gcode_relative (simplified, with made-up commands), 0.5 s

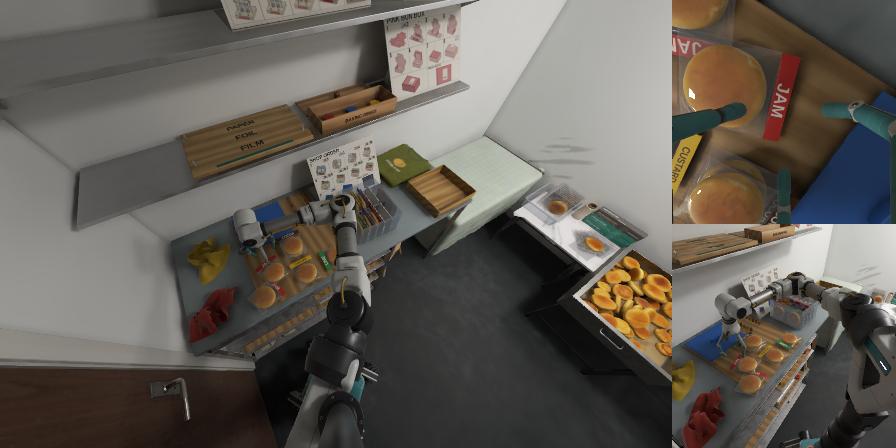R 507 -387 69, 0 0 -100, 79 -61 0, 89, tips 0 -51 200, 44 26 200, -44 25 200. Base. Head -68 56. Camera 18 -76 1054, 20 -51 -83, -93 -37 0

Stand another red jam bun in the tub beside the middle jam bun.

G91 G1 X0.8 Y9.2 Z-0.7 A0.1 B0.0 C5.3 S89.6
